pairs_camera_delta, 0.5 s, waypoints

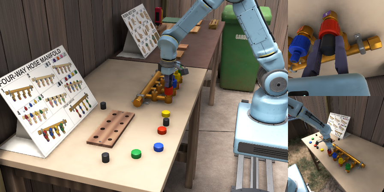R 104 -53 1412, -1 90 44, -54 37 -75, 24. Camera 662, 0 -90 -44

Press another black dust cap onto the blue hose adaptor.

position x=+0 y=+0 z=-1 grip=+17
